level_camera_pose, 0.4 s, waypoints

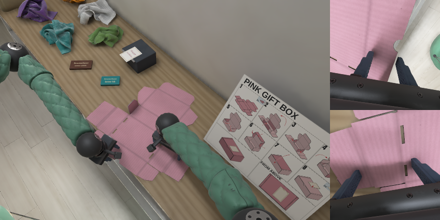R 10 1022 510, 1 100 1, -82 0 57, 110. L -224 1024 499, 21 93 30, -54 37 -76, 50. Base. Camera 1037, 0 82 58, 100 0 0
R503755377501600501418500557110 L444756375521593530446537424050 B500500500

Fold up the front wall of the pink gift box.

R502758377500600500418500557110 L446751377522593530446537424050
